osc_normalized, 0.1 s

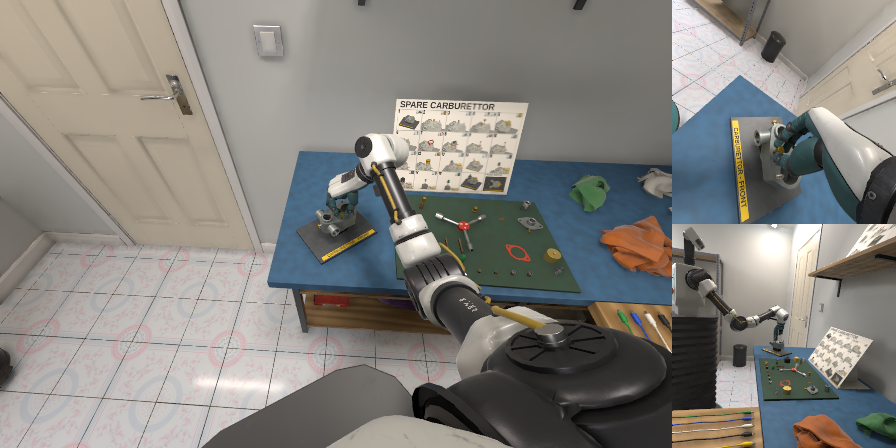R 541 -287 118, -1 0 -100, 50 87 -1, 5, tips 15 35 124, 24 55 126, 6 55 125, -10 41 60, -22 40 55. Base. Head -26 49. Camera 69 -38 694, 58 -28 -76, -43 -90 0

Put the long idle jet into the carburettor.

[0.000, -0.003, -0.037, 0.000, 0.000, 0.000, 1.00, 0.000, 0.000, 0.000, 0.000, 0.000, 0.000, 0.000, 0.000, 0.000, 0.000, 0.000, 0.000, 0.000, 0.000, 0.000, 0.000, 0.000, 0.000, 0.000, 0.000]
